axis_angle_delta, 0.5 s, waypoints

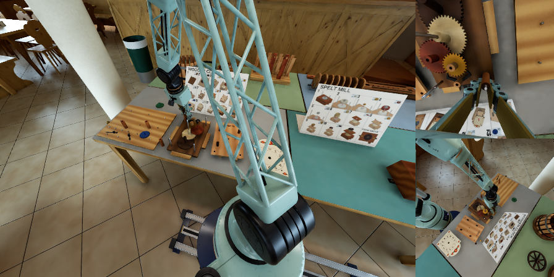R 736 -66 42, 10 -21 -97, 91 42 0, 16. Base. Head -30 50. Camera 47 172 671, 55 -32 -77, -50 -87 0

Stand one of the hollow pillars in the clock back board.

position: 0.0 0.0 -0.2; rotation: -0.84 -0.53 0.05 0.7; gripper: 3.6
base: 0.0 0.0 0.0
